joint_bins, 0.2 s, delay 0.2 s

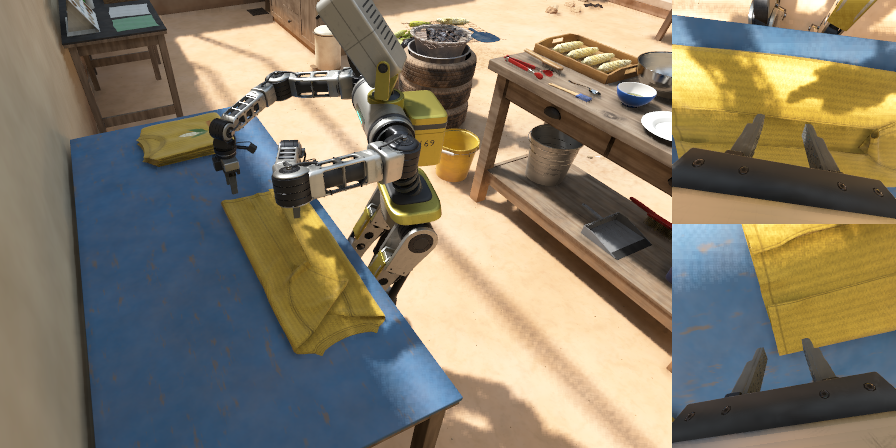R joints 83 24 -92 76 -95 84 -145, 517 -109 883, 0 1 -100, -29 96 1, 50. L joints 93 23 -107 119 -95 76 -74, 322 43 882, 0 1 -100, -16 99 1, 54. Torso joints 405. Base. Camera 360 1191 1795, -11 -75 -65, -99 15 0

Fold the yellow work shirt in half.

127 130 128 130 128 126 128 123 125 100 132 101 132 133 133 124 128 128 128 128
